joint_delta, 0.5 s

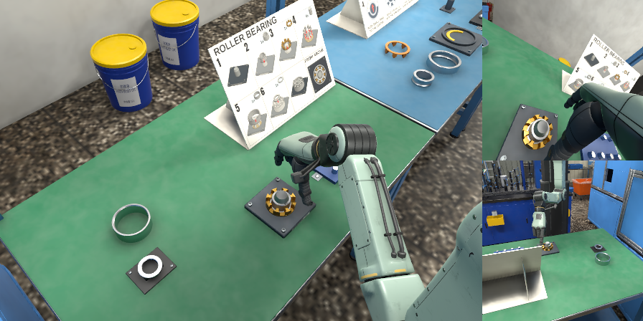R joints 32 -9 117 12 -72 -18, 466 -176 93, 0 0 -100, 97 -24 0, 78, tips 19 -11 148, 20 120 150, 8 53 90, -13 48 80. Torso joints 750. Camera 108 288 818, 50 -43 -76, -64 -77 1

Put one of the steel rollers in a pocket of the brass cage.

R664588402644423245478t500514501i500480500m500500500r500500500
